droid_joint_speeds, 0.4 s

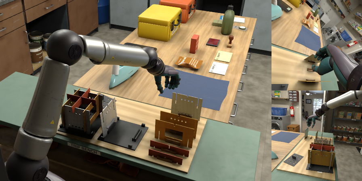R joints 7 31 -9 82 13 23 -14, 686 -136 184, 12 -7 -99, 98 -17 13, 26, tips 15 26 124, 21 67 125, 4 67 125, -13 68 122, -27 69 110. Torso joints 655. Base. Camera -379 -576 886, 75 40 -53, 49 -87 2

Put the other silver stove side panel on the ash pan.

[0.58, 0.66, 0.60, -0.96, 0.19, 0.68, -1.03, 0.72, 0.000, 0.000, 0.000, 0.000, 0.000, 0.000, 0.000, 0.000, 0.000, 0.000, 0.000, 0.000, 0.000, 0.000, 0.000, 0.000, 0.000, 0.000, 0.000]
